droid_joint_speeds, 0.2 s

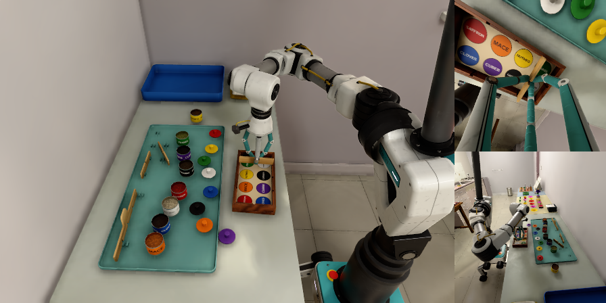R joints 96 69 -71 130 -88 104 -26, 405 -251 50, 0 -7 -100, -7 -100 7, 0, tips 0 -7 197, 3 4 198, -3 4 199. Torso joints 168. Base. Camera 482 488 753, 2 -74 -67, -100 -3 0

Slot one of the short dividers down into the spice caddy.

[0.05, 0.00, 0.04, -0.01, 0.06, 0.05, 0.00, 0.69, 0.000, 0.000, 0.000, 0.000, 0.000, 0.000, 0.000, 0.000, 0.000, 0.000, 0.000, 0.000, 0.00]
